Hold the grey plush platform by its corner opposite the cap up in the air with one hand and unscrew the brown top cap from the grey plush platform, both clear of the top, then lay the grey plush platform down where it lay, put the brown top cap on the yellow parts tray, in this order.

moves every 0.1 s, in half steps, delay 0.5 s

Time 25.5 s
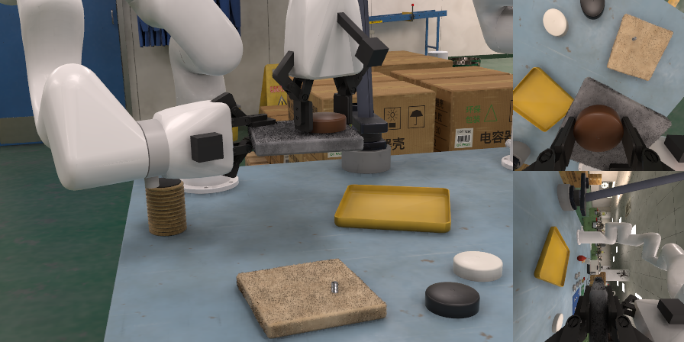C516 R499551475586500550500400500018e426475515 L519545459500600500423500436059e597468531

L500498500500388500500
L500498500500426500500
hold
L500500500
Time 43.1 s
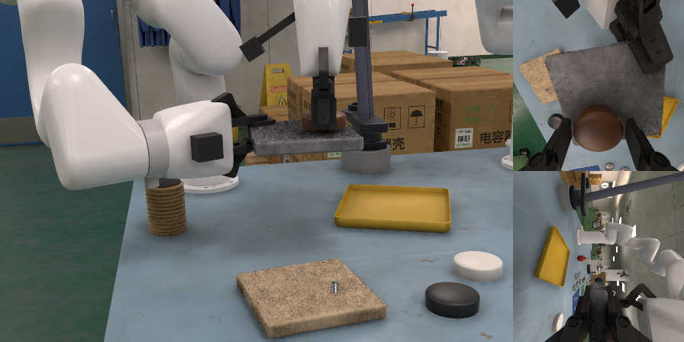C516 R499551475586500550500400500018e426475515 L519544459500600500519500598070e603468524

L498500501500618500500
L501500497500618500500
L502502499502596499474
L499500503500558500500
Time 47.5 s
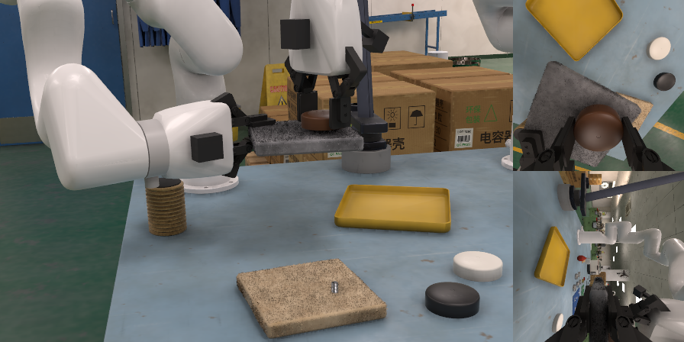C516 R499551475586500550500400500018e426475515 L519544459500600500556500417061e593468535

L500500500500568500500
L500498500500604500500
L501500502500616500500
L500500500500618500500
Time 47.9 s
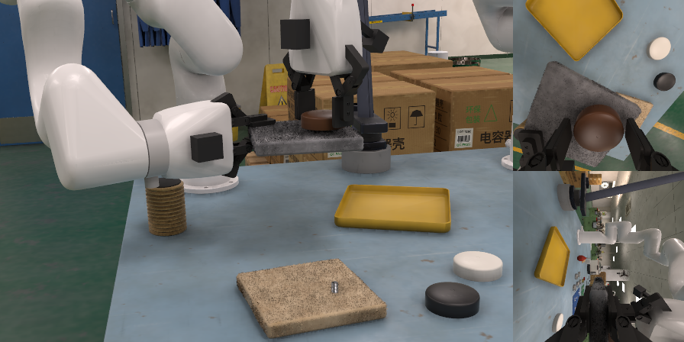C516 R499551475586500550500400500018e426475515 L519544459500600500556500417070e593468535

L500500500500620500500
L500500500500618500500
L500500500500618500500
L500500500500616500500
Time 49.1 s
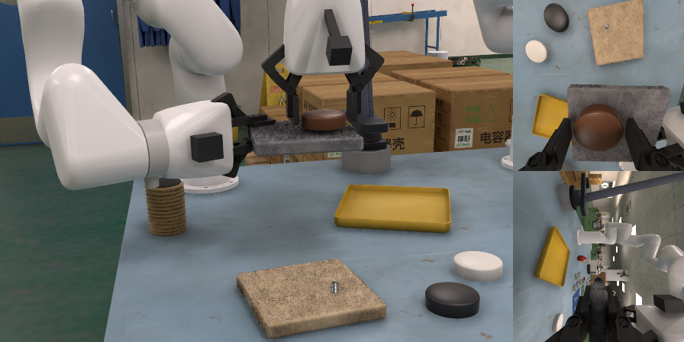C516 R499551475586500550500400500018e426475515 L519544459500600500400500500070e599468529

L498500501500616500500e504502494
L500500500500618500500
L500500500500618500500
L502500499500618500500
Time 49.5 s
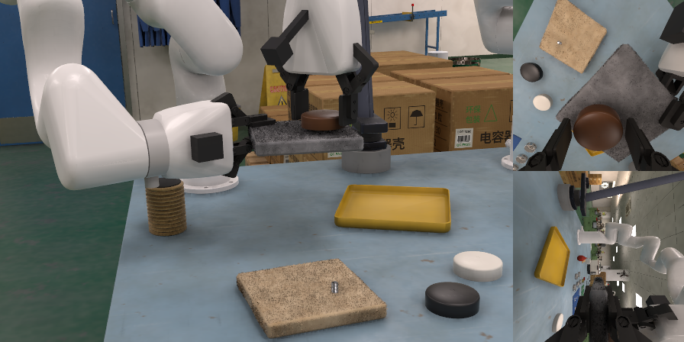C516 R499551475586500550500400500018e426475515 L519544459500600500432500574070e601468527

L500502500500616500500
L500500500500618500500
L500500500499618498500
L500500500500618500500
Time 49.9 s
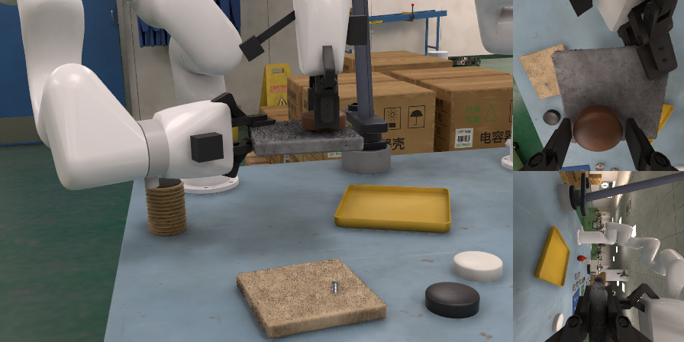C516 R499551475586500550500400500018e426475515 L519544459500600500508500600070e602468525

L499498498500616500500
L502500499500616500500
L499500503500618500500
L500500500500596500474
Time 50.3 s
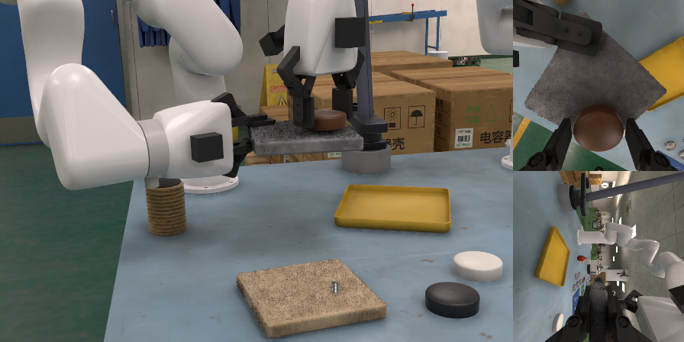C516 R499551475586500550500400500018e426475515 L519544459500600500579500561070e604468523

L500502500501558497500
L498498501500500500500
L499498498500438500500
L502502499500396500500
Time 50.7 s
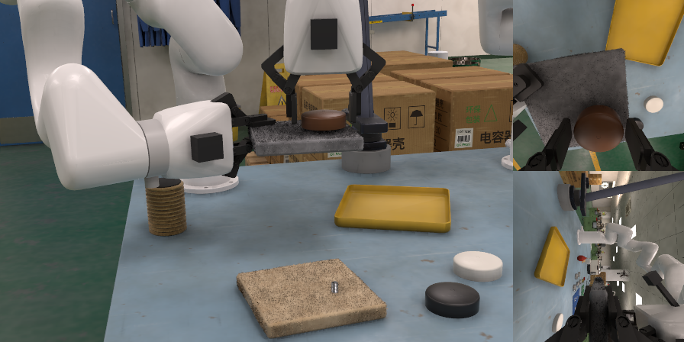C516 R499551475586500550500400500018e426475515 L519544459500600500599500483070e606469520

L501502502500382500500
L501500502500380500500
L500500500500382500500
L500500500500382500500
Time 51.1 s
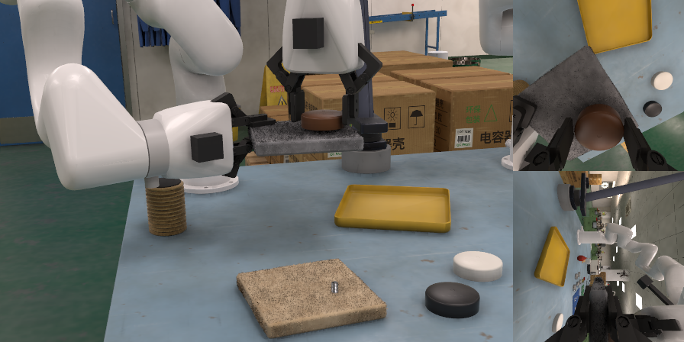C516 R499551475586500550500400500018e426475515 L519543459500600500591500459062e607470518

L498500501500382500500
L498500501500380500500
L498500501500380500500
L500500500500380500500
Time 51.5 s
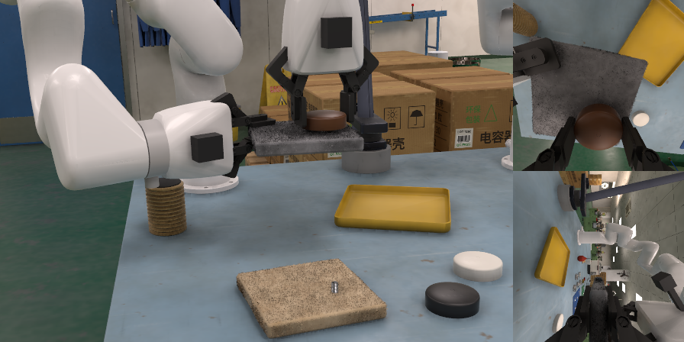C516 R499551475586500551500400500018e426475515 L519544459500600500593500538059e605469521

L500500500500380500500
L501502502500382500500
L500502500500382500500
L500500500500382500500e485500517
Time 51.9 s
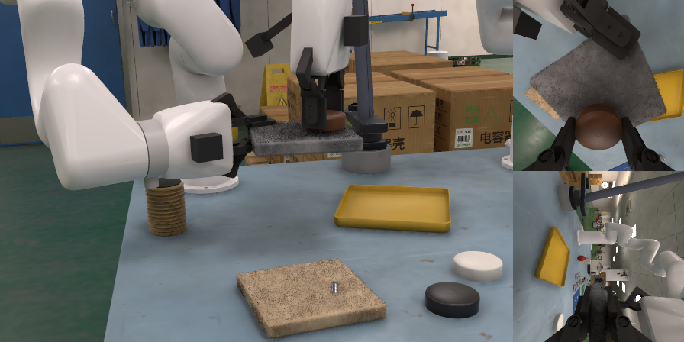C516 R499551475586500550500400500018e426475515 L519544459500600500534500594059e603468523

L500500500499382498500
L500500500499382498500
L500500500500380500500
L500502500500380500500
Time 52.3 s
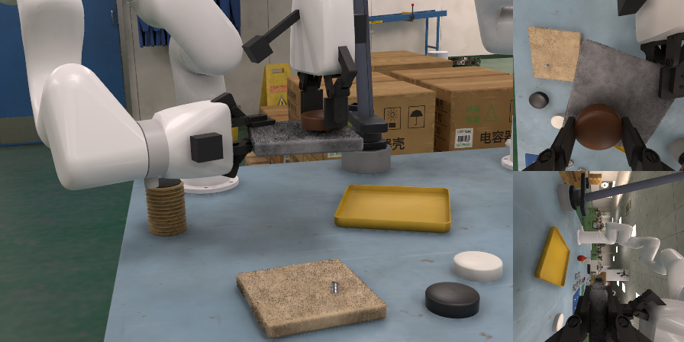C516 R499551475586500550500400500018e426475515 L519543459500600500453500588059e602468525

L500500500500380500500
L500500500499382498500
L500500500499382498500
L500502500500380500500
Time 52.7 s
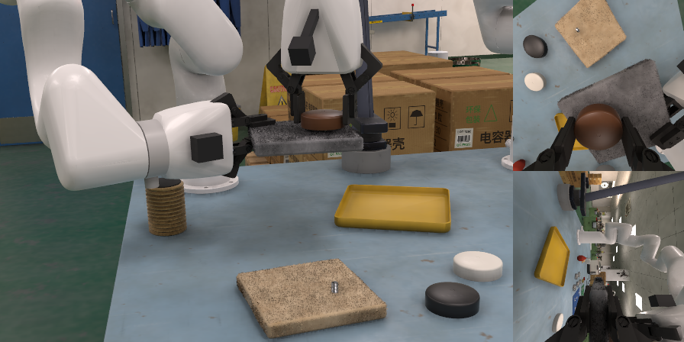C516 R499551475587500550500400500018e426475515 L519543459500600500403500525059e599468528

L500502500500380500500
L500500500500380500500
L500500500500380500500
L500500500500380500500
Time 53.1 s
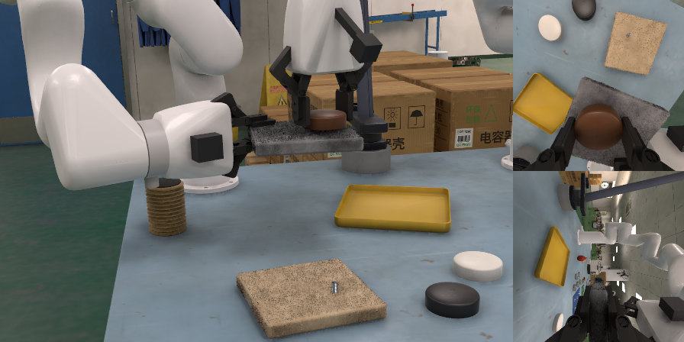C516 R499551475586500550500400500018e426475515 L519543459500600500417500445059e597467530

L500500500500382500500
L500500500500406500500
L500502500500450500500
hold
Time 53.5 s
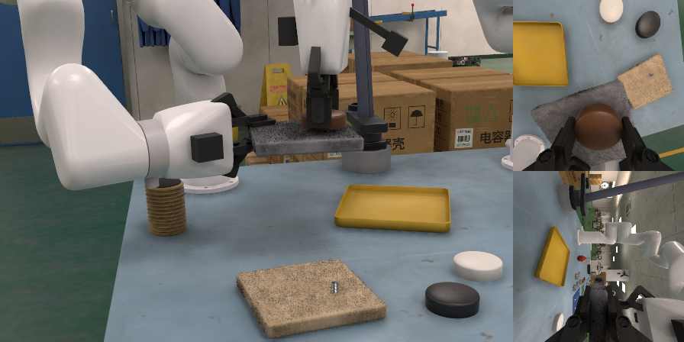C516 R499551475586500550500400500018e426475515 L519543459500600500486500401059e596468532

hold
hold
L500500500500500500511
hold
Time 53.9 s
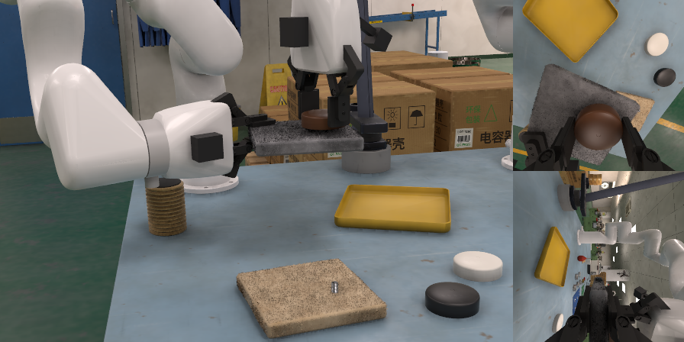C516 R499551475586500550500400500018e426474515 L519543459500600500555500416059e594468534

hold
hold
hold
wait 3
L500500500500526500500
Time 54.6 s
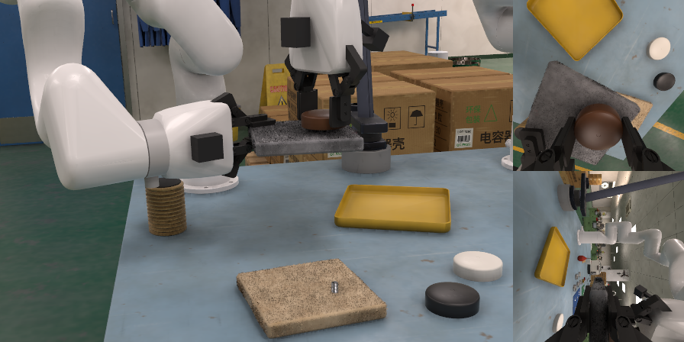C516 R499551475586500550500400500018e426474515 L519543459500600500556500417060e594468535

L500500500500568500500
L500500500500602500500
L500500500500616500500
L500500500500618500500
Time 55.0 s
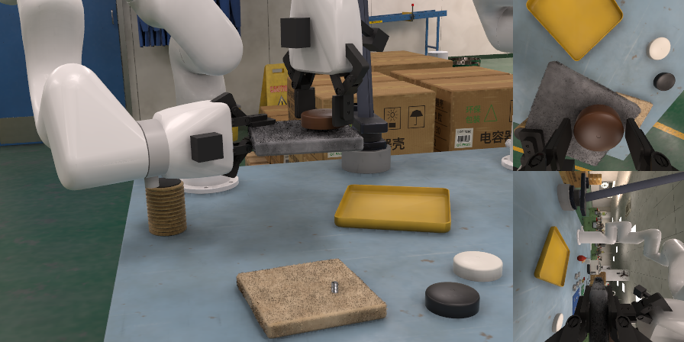C516 R499551475586500550500400500018e426475515 L519543459500600500556500417070e593468535

L500500500500618500500
L500500500500618500500e504500494
L500500500500620500500
L500500500500618500500
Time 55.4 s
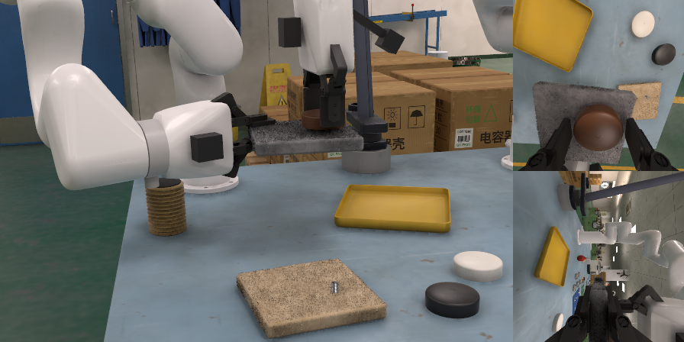C516 R499551475586500550500400500018e426475515 L519543459500600500509500400070e595468533

L504500499500616500500
L499500503500618500500
L498500501500618500500
L500500500500618500500
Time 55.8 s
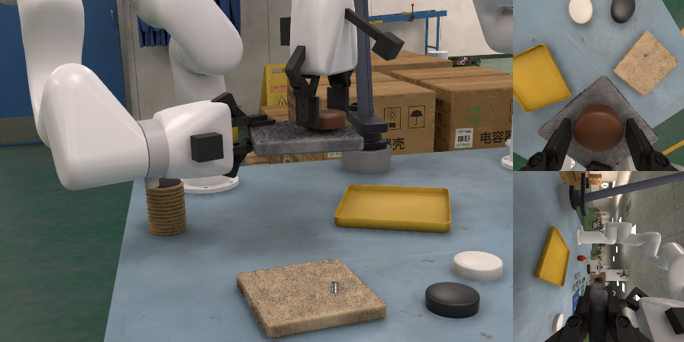C516 R499551475586500550500400500018e426475515 L519544459500600500433500426070e596468531

L500500500500616500500
L500500500500618500500
L500500500500618500500
L502500499500618500500
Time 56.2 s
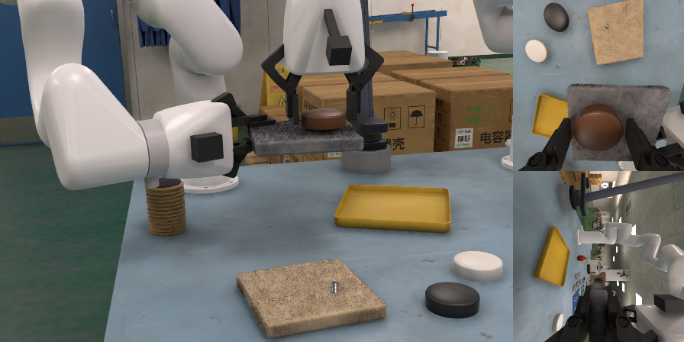C516 R499551475586500550500400500018e426475515 L519544459500600500400500500070e598468529

L500500500500618500500
L500500500500616500500
L500502500500616500500
L500500500502618499500
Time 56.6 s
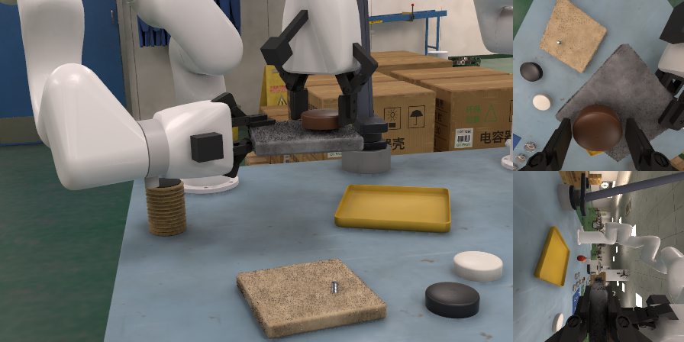C516 R499551475586500550500400500018e426475515 L519544459500600500432500573070e600468527

L500502500502618499500
L500500500500618500500
L498498501500618500500
L500498500500616500500
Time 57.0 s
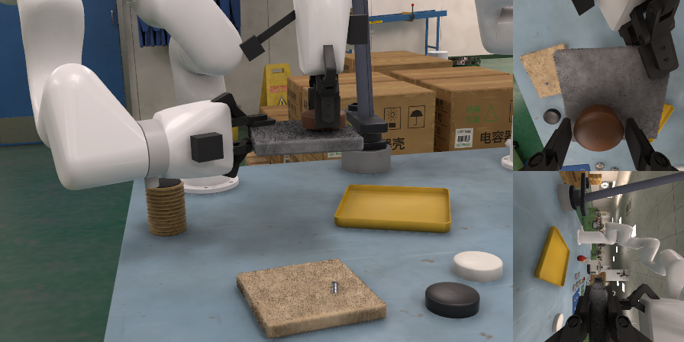C516 R499551475586500550500400500018e426475515 L519544459500600500508500600070e602468525

L501502497500618500500
L502500499500616500500e506502493
L498500501500616500500
L500500500500596500474
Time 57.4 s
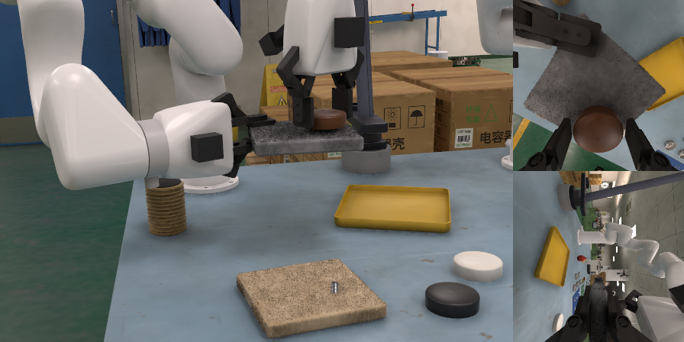C516 R499551475586500550500400500018e426475515 L519544459500600500579500562070e604468522

L502500499500560500500
L500500500500502500500
L496498501500438500500
L500500500500396500500
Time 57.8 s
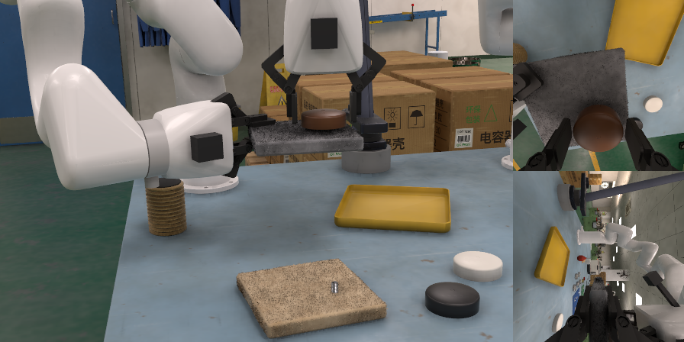C516 R499551475586500550500400500018e426475515 L519544459500600500599500484070e606469520

L500500500500382500500
L500500500500382500500
L500500500500380500500
L500500500500382500500
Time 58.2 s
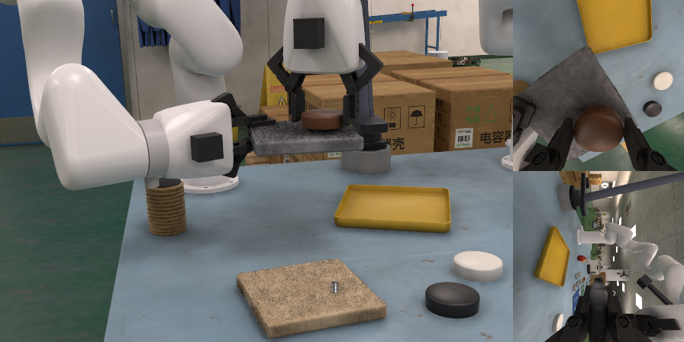C516 R499551475586500550500400500018e426475515 L519544459500600500591500458063e607469519

L500500500500380500500
L500500500500382500500
L501500502500380500500
L500500500500382500500
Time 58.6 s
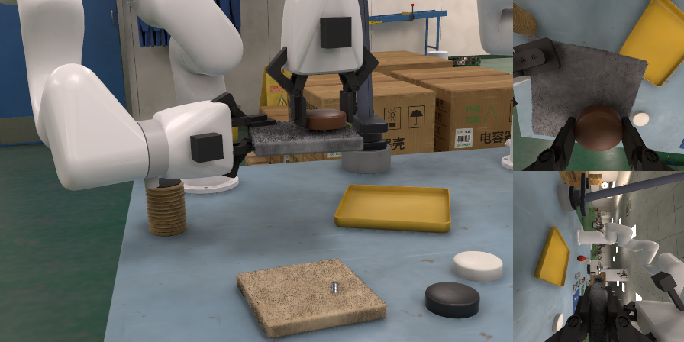C516 R499551475586500550500400500018e426475515 L519544459500600500593500537059e605469521

L500500500500380500500
L500500500500380500500
L500500500500380500500
L500500500500380500500
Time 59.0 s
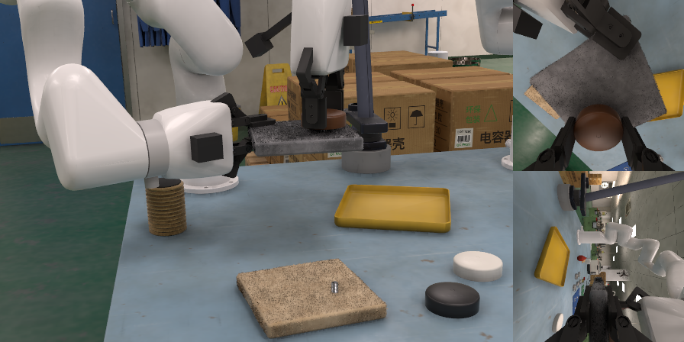C516 R499551475586500550500400500018e426475515 L519543459500600500534500594059e603468523

L500500500500382500500
L500500500499382498500
L500500500499380498500
L500500500500380500500
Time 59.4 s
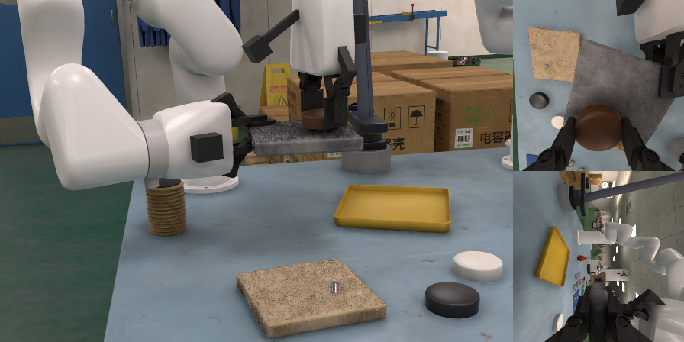C516 R499551475586500550500400500018e426475515 L519543459500600500453500588059e601468526

L500500500500380500500
L500500500500380500500
L500500500500382500500
L500500500500382500500e484502515
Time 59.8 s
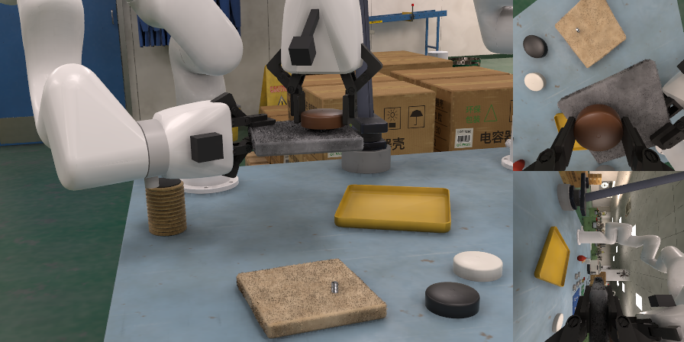C516 R499551475586500550499400500018e426475515 L519543459500600500403500525059e600467528

L500500500500380500500
L500500500500380500500
L500500500502380499500
L500500500502382499500
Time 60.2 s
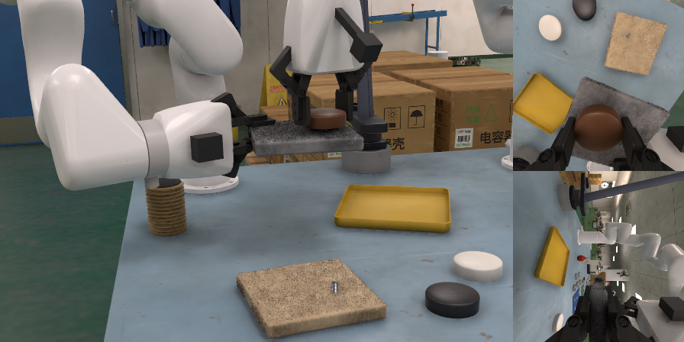C516 R499551475586500550500400500018e426475515 L519543459500600500417500444059e598467530

L500500500500380500500
L500500500500404500500
L500500500500450500500
hold
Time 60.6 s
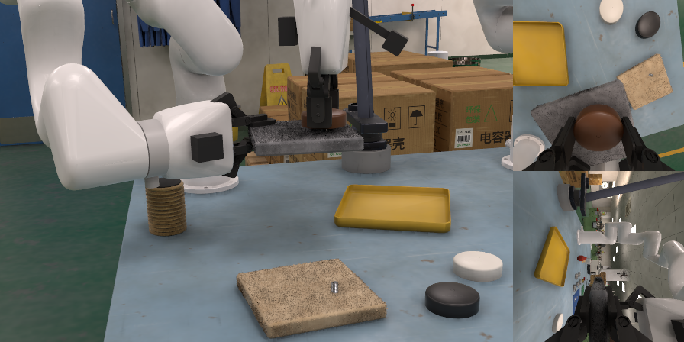C516 R499551475586500550500400500018e426475515 L519543459500600500486500401059e595468533

hold
hold
L500500500500500500511
hold
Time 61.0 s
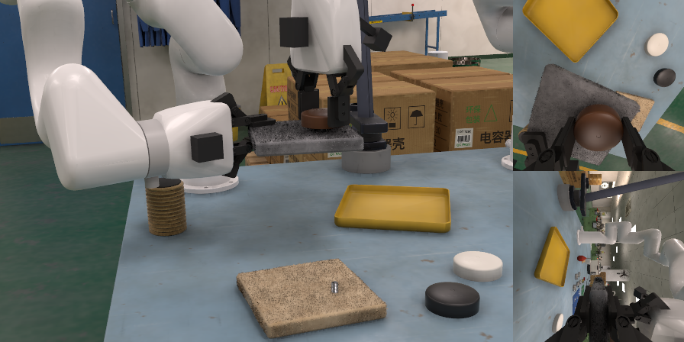C516 R499551475586500550500400500018e426475515 L519543459500600500555500416059e593468535

hold
hold
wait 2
L500500500500526500500
L500500500500570500500
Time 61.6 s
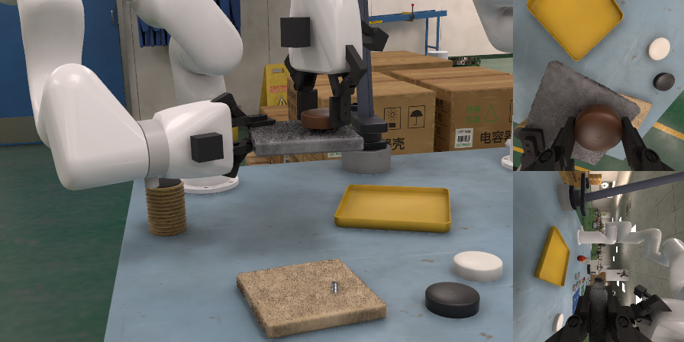C516 R499551475586500550500400500018e426475515 L519543459500600500557500418059e593468535

L500500500500604500500
L500500500500616500500
L500500500500618500500
L500500500500618500500
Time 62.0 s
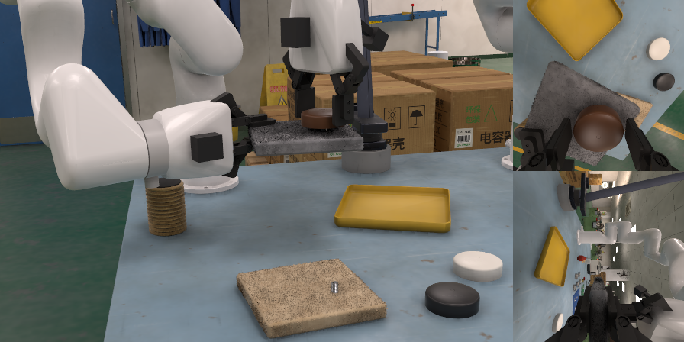C516 R499551475586500550500400500018e426475515 L519543459500600500557500418070e593468535

L500498500500618500500
L501500502500618500500
L500498500500618500500
L500500500500618500500
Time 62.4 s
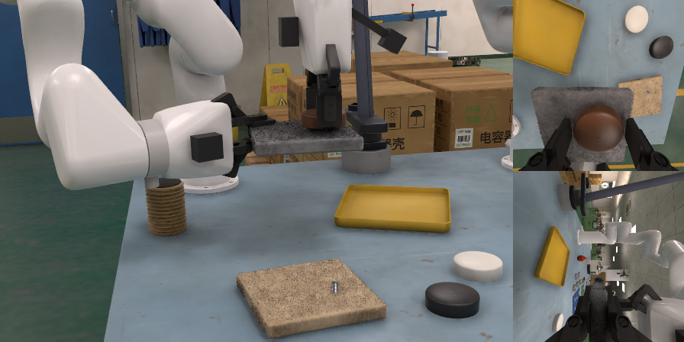C516 R499551475586500550500400500018e426474515 L519543459500600500499500400070e595468533

L500500500500618500500
L500500500500616500500
L500500500500618500500
L500500500500618500500
